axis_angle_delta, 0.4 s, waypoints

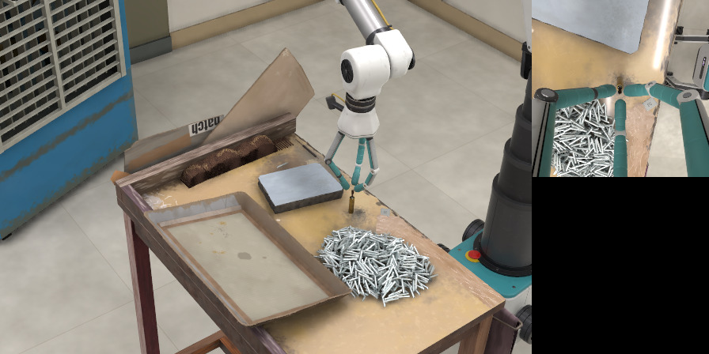R 570 -78 77, 0 0 -100, -87 49 0, 12, tips 0 -13 198, 10 6 198, -10 6 198. Camera 1634 911 1225, -50 -61 -62, -77 64 1

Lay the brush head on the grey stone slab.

position: 0.1 0.1 -1.6; rotation: 0.66 -0.35 -0.67 0.6; gripper: 1.6; thumb: 0.0 -0.1 0.1; index: 0.3 0.1 0.2; middle: -0.3 0.1 0.2
